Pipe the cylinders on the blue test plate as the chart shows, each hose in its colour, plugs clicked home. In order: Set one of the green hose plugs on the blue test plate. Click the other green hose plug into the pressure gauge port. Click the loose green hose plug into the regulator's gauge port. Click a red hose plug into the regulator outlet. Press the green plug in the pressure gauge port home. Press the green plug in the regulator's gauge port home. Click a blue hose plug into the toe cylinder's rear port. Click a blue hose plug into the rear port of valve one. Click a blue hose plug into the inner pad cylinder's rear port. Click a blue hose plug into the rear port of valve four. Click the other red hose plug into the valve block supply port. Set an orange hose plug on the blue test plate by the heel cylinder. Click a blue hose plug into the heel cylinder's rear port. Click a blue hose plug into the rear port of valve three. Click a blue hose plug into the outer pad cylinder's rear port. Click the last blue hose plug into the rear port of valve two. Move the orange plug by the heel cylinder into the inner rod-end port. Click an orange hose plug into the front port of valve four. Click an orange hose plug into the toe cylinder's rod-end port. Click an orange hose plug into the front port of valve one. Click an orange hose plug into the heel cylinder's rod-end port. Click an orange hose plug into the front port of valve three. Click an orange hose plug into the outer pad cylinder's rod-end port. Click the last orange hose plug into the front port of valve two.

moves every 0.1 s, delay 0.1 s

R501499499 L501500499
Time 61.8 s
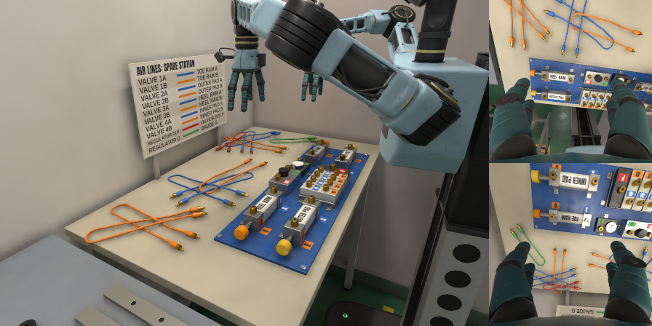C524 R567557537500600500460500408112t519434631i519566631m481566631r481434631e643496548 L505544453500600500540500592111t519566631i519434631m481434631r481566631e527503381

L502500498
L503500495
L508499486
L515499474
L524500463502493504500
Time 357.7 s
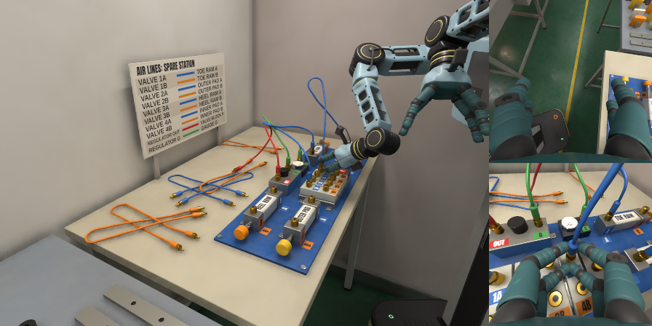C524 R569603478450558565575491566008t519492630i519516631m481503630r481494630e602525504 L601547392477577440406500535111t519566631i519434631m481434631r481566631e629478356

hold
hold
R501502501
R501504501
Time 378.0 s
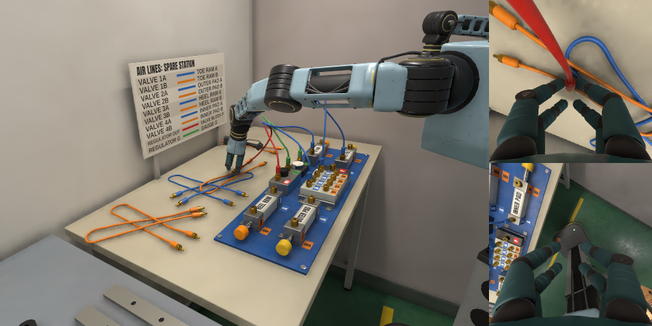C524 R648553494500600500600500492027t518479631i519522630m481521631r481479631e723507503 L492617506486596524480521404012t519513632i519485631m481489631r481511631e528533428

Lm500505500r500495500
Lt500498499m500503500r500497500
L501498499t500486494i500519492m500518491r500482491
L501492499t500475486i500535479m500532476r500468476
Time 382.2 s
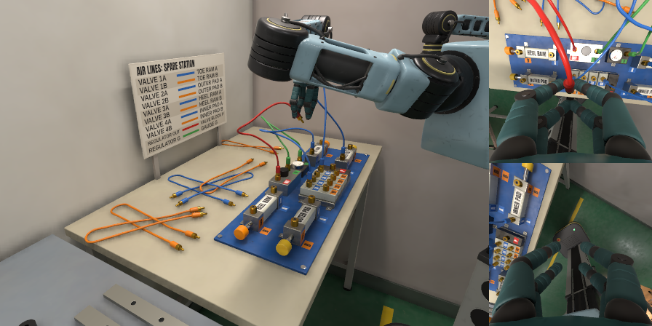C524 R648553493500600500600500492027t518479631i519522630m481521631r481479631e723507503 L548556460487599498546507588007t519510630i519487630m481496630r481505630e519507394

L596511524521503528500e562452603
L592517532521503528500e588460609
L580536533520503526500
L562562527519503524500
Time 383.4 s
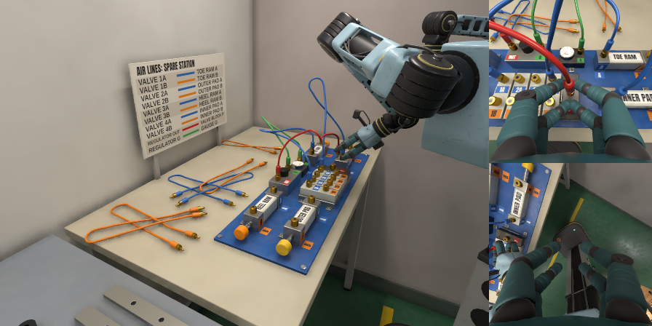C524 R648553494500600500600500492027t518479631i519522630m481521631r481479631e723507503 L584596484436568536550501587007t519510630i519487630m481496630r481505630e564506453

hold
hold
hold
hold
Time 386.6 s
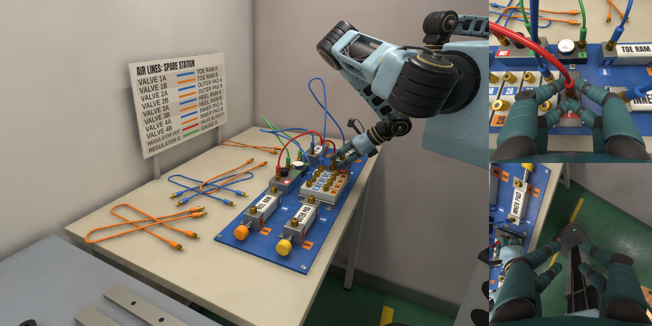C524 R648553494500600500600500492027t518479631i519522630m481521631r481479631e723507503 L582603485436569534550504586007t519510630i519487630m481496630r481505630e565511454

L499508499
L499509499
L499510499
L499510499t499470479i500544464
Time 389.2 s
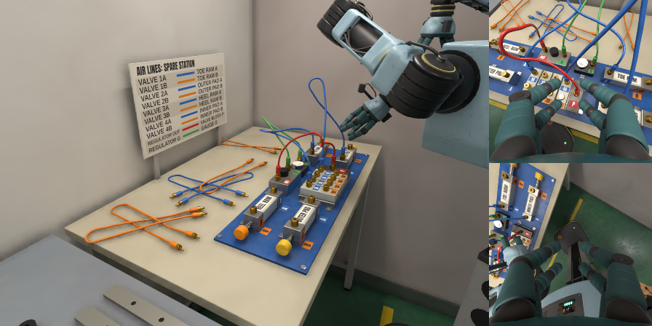C524 R648527494500600500600500492027t518479631i519522630m481521631r481479631e719497501 L586573481431572511518503598026t519521631i519479631m481479631r481521631e563495448

L467449473502459497500e486465466
L456466465502459497500e472477465
L449482458502461497500
L448498457501465498500
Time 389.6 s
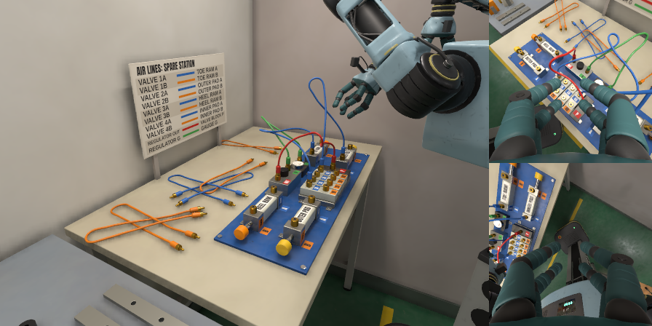C524 R648527494500600500600500492027t518479631i519522630m481521631r481479631e719497501 L576555473436575482473501596025t519521631i519479631m481479631r481521631e559482437

L453508460501470499500
L466514470501478499500
L479516481500485500500
L490512490500492500500
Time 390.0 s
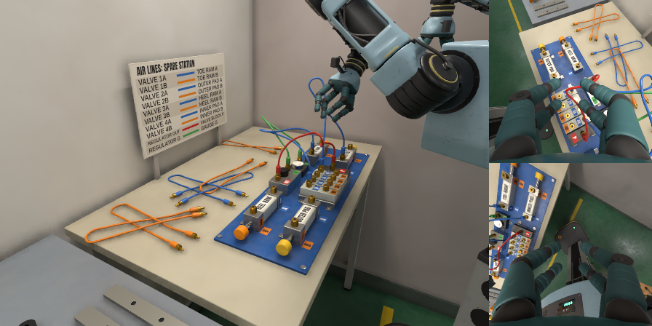C524 R648527494500600500600500492027t518479631i519522630m481521631r481479631e720497501 L561556460448577463442500581025t519521631i519479631m481479631r481521631e546482426

hold
hold
L500501498
hold
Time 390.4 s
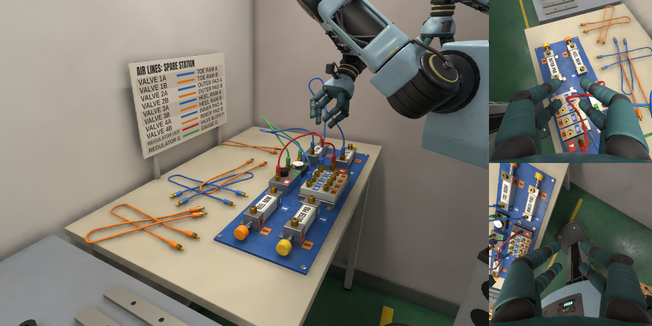C524 R648527494500600500600500492027t518479631i519522630m481521631r481479631e720497501 L559559458451577459436500577025t519521631i519479631m481479631r481521631e544483425

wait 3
R499500498
hold
hold
R500499498
hold
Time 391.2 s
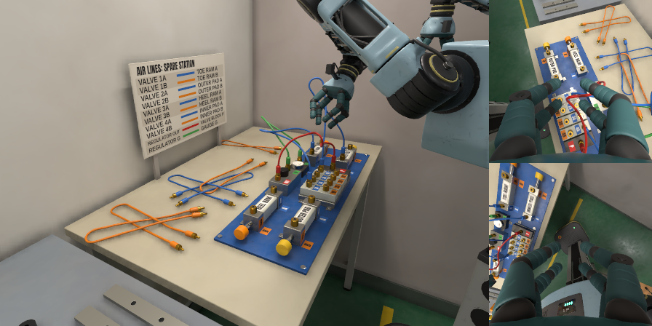C524 R648527493500600500600500492027t518479631i519522630m481521631r481479631e719497502 L558559458451577459436500577025t519521631i519479631m481479631r481521631e544483425

hold
R500497498 L500497499
R500491498e500491500 L500491499e502491501
R500482498e500482500 L500482499e502482501
R500473498e499474500 L500473498e501474500
R500467498e498471500 L500467498e500471499
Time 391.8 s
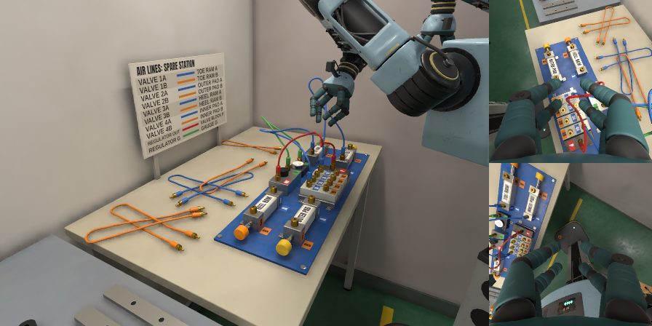C524 R648524493500600500600500492027t518479631i519522630m481521631r481479631e719495501 L558557458451577459436500577025t519521631i519479631m481479631r481521631e544481425

R500468499e498471500 L500468498e500471499
R500470499e499472500 L500470499e500472501
R500473499e500473501 L500473499e500473502
R500477499e501474501 L500477499e500474504
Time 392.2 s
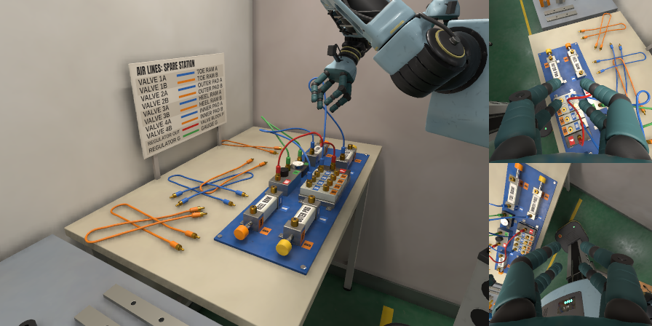C524 R648514493500600500600500492027t518479631i519522630m481521631r481479631e719485501 L559546458451577459436500577025t519521631i519479631m481479631r481521631e544471425

R500485499e501482501 L500485499e500482504
hold
hold
hold
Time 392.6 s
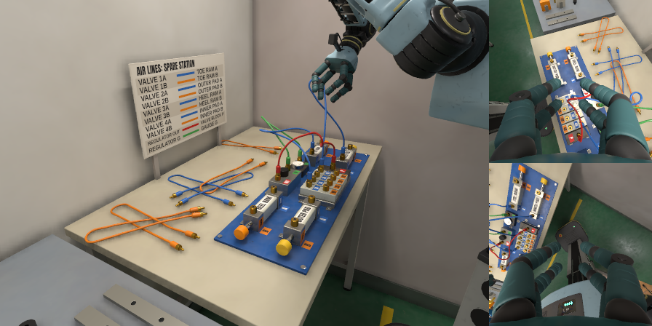C524 R648508493500600500600500492027t518479631i519522630m481521631r481479631e719478502 L559540458450577459436500577025t519521631i519479631m481479631r481521631e544464426

hold
R500499498 B502501504
B505503513
B510506525
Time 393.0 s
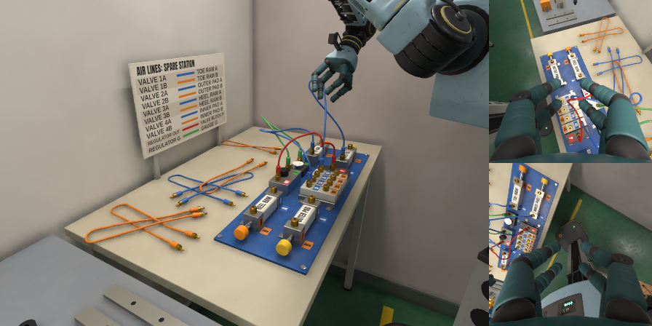C524 R647508494500600500600500493027t518479631i519522630m481521631r481479631e719478502 L558540457451577459436500577025t519521631i519479631m481479631r481521631e544464425

B515509536
B519512547
B522515556
B525517564
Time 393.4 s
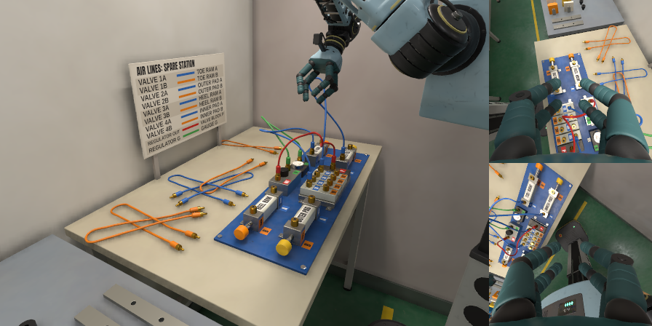C524 R629508497500600499600500505027t518479631i519522630m481521631r481479631e702478512 L545540451456577453427500568025t519521631i519479631m481479631r481521631e536464418

B528519570
B529520574
B530521577
B531521579
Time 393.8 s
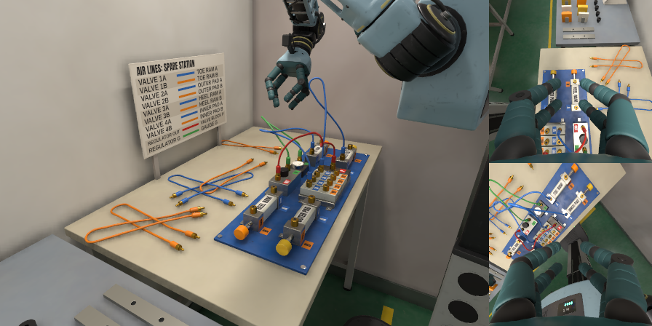C524 R596508498500600499597500526027t518479631i519522630m481521631r481479631e666478527 L524540434467577445414500552025t519521631i519479631m481479631r481521631e523464401

B531521580
B530521577
B529520573
B527518568
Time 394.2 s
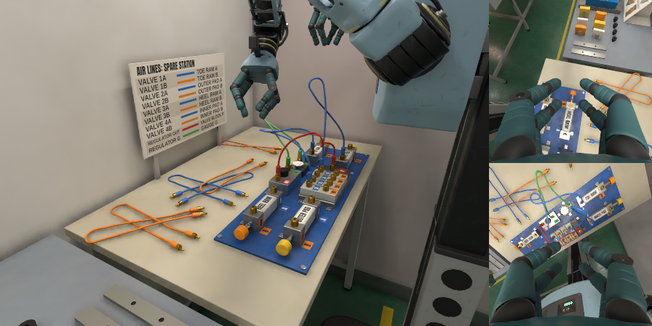C524 R561508490500600499588500548027t518479631i519522630m481521631r481479631e622478535 L505540412481577439405500530025t519521631i519479631m481479631r481521631e512464379

B524516561
B521514552
B517511543
B513508533
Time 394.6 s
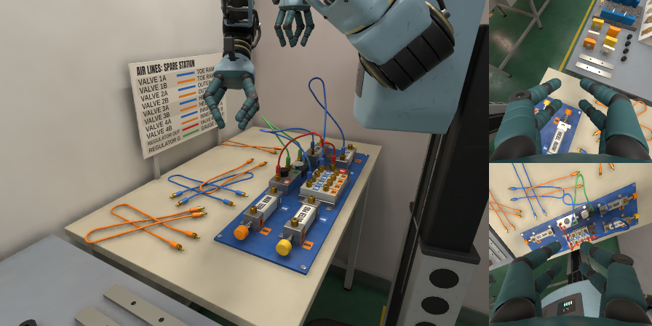C524 R536508479500600500578500562027t518479631i519522630m481521631r481479631e587478534 L495540392492577437401500513025t519521631i519479631m481479631r481521631e507464361

B509506522
B504503510
hold
hold
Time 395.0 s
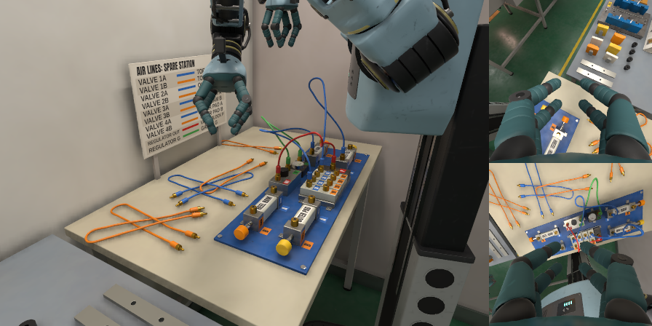C524 R529508474500600500575500566027t518479631i519522630m481521631r481479631e574478532 L493541386495577436400500508025t519521631i519479631m481479631r481521631e507464353

hold
hold
hold
hold
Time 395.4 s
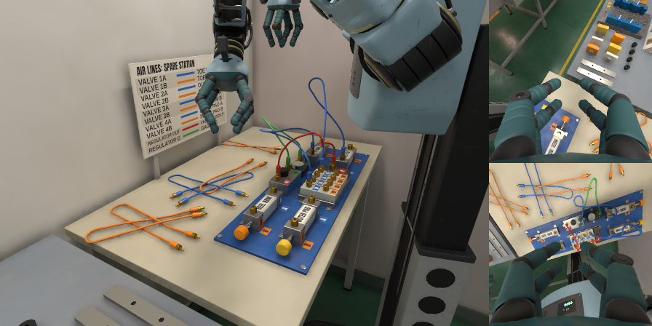C524 R530508475500600499575500566027t518479631i519522630m481521631r481479631e574478532 L494540386495577436400500508025t519521631i519479631m481479631r481521631e507464353

hold
hold
hold
hold
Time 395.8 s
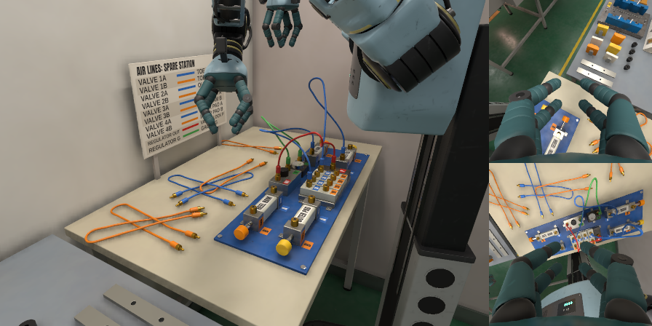C524 R530508475500600500575500566027t518479631i519522630m481521631r481479631e574478532 L493540386495577436400500508025t519521631i519479631m481479631r481521631e507464353

L501500499
hold
hold
R499501503501499500500
R496503510502496499500
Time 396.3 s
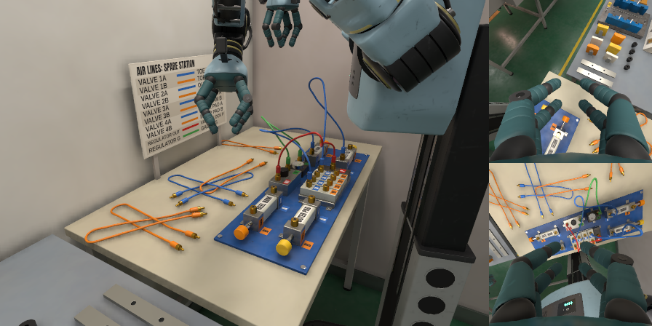C524 R530508475500600500575500566027t518479631i519522630m481521631r481479631e574478532 L493540386495577436400500508025t519521631i519479631m481479631r481521631e507464353

R489507523503492498500
R481510537505486497500
R474514550508480495500e499510504
R469517560510474493500e501501501
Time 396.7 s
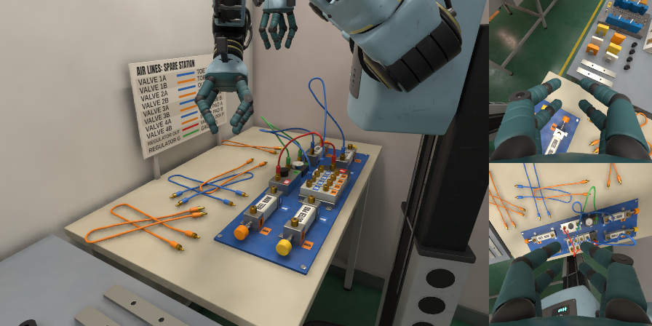C524 R526510481502600502569497572027t518479631i519522630m481521631r481479631e574481533 L493540386495577436400500508025t519521631i519479631m481479631r481521631e507464353

R467518564512471491500e501492497
R467518566512468489500e498484492
R468520565512467487500e493484490
R469523563512466486500e486491491
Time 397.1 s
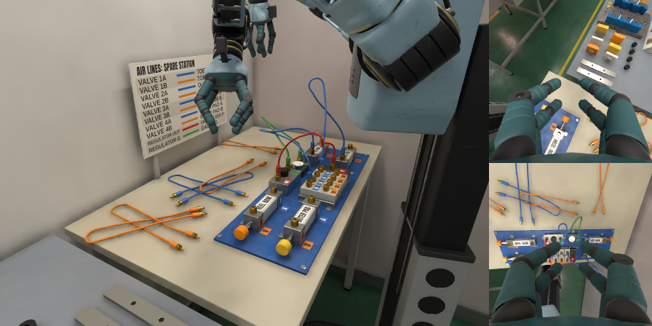C524 R516516502510598514543483589027t518479631i519522630m481521631r481479631e574480533 L493540386495577436400500508025t519521631i519479631m481479631r481521631e507464353

R472532557511465485500e480500493
R475541550511465483500
R481551539510465481500
R486558528509466480500
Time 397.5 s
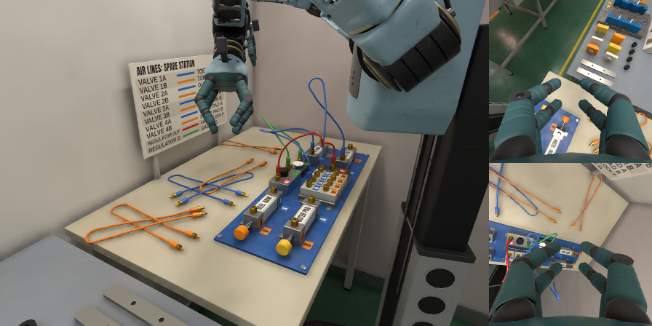C524 R506526522518593530503469595027t518479631i519522630m481521631r481479631e568478530 L493540386495577436400500508025t519521631i519479631m481479631r481521631e507464353

R492563517508467478500
R496567509507468477500
R498569504506469476500
R498571501505470475500
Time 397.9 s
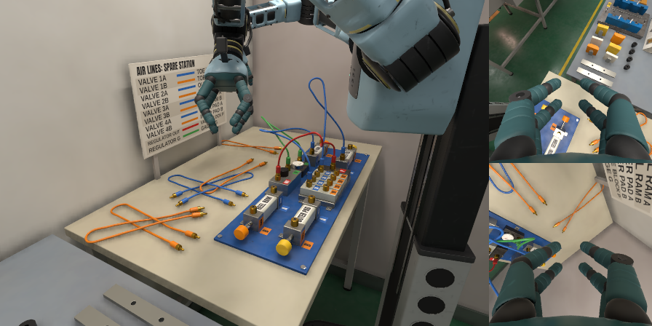C524 R502546530527584547460465585027t518479631i519522630m481521631r481479631e559484529 L493540386495577436400500508025t519521631i519479631m481479631r481521631e507464353

R499572500504472474500
R500574498503474474500
R503576497502477474500
R506578495502479476500e469553476
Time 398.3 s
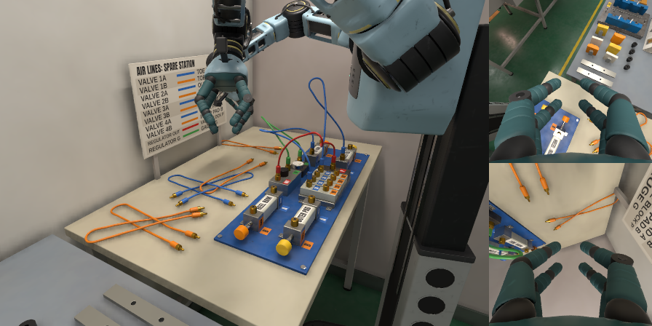C524 R502569532533572560427479565027t518479631i519522630m481521631r481479631e547494523 L493540386495577436400500508025t519521631i519479631m481479631r481521631e507464353

R510575493501483481500e478556479
R513570492501488487500e487556483
R513555493500493493500e494545488
R511540494
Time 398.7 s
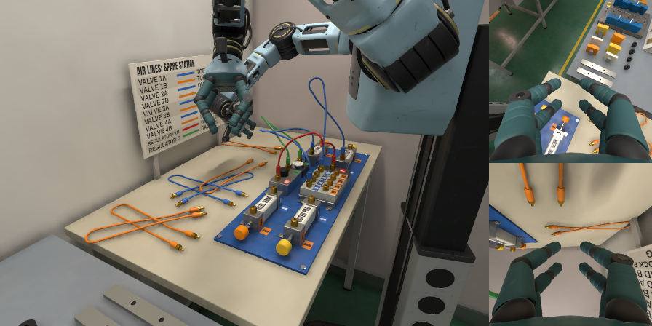C524 R504593530538562569413498550027t518479631i519522630m481521631r481479631e539511516 L493540386495577436400500508025t519521631i519479631m481479631r481521631e507464353

R507522496
R504511497
hold
hold
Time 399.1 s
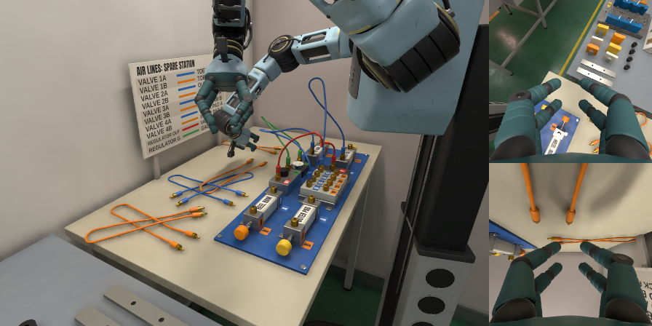C524 R506604529537561570412500547027t518479631i519522630m481521631r481479631e538519514 L493540386495577436400500508025t519521631i519479631m481479631r481521631e507464353

hold
R501502500500501500500t500503500i500498500m500498500r500502500
R502505501500502500500t500504499i500495499m500495499r500506498
R502512502500505500500t500512496i500482494m500482494r500519493
R503517504500507500500t500503499i500496499m500496499r500505499
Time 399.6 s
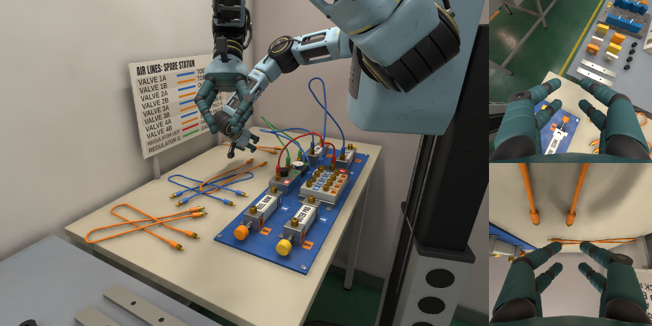C524 R507605529538562569412500548023t518481631i519520630m481519631r481481631e538520514 L493540386495577436400500508025t519521631i519479631m481479631r481521631e507464353

R502523505500510500500t500510497i500486495m500486495r500514495
R502526504500510500500t500494502i500508503m500508503r500491503
R502524503500507500500i500507503m500508503r500491503
R502520501
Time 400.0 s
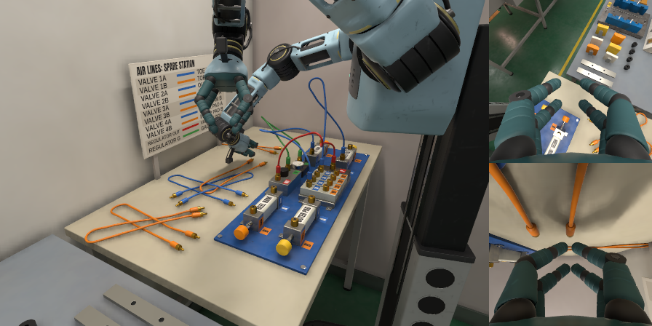C524 R507612531545561565417500556004t518489628i519509627m481508627r481492627e537526510 L493540386495577436400500508025t519521631i519479631m481479631r481521631e507464353

R502513500500501501500t500497501
R502508499
hold
R501501500
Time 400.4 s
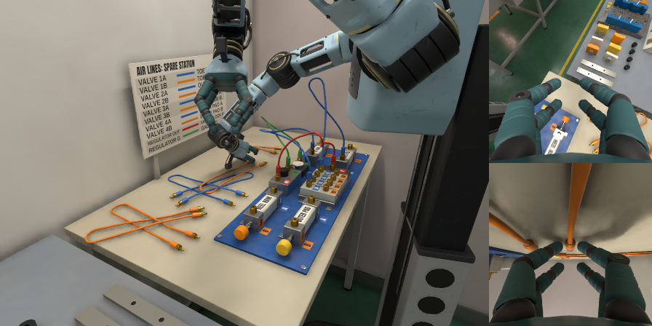C524 R507617531547561564419500559020t518482631i519518631m481518631r481482631e537531506 L493540386495577436400500508025t519521631i519479631m481479631r481521631e507464353

R501500500
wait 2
R501502500t500504500i500496500m500495500r500504500
R501503500
Rt500504500r500505500
